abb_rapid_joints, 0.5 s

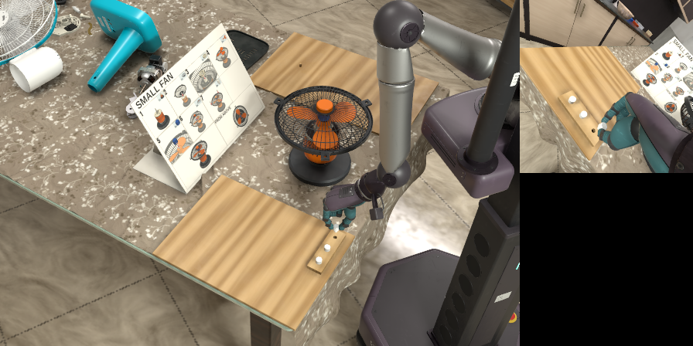R joints -80 61 18 120 44 -46 -19, 65 413 70, 0 0 -100, 51 86 0, 2, tips 15 34 124, 17 59 126, 6 44 64, -10 41 57, -22 41 52. Torso joints 789. Base. Camera -839 946 1391, 64 -23 -74, -35 -94 -1
MoveAbsJ [-80.3,60.5,17.6,120.0,44.4,-46.0,-19.1], vmax, fine, tool0;
g_MoveTo 2.2;
Set_thumb [15.3,34.4,124.1];
Set_index [16.9,59.5,125.7];
Set_middle [6.4,43.8,63.9];
Set_ring [-9.7,41.0,57.3];
Set_little [-21.6,40.7,51.8];
Set_torso [789.3];
Set_base [0.0,0.0,0.0];

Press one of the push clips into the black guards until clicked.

MoveAbsJ [-79.1,53.7,18.0,124.2,49.7,-44.3,-20.1], vmax, fine, tool0;
g_MoveTo 0.6;
Set_thumb [17.1,49.9,119.1];
Set_index [17.8,45.2,120.4];
Set_middle [6.4,44.8,62.7];
Set_ring [-10.2,42.4,56.1];
Set_little [-21.3,40.8,51.5];
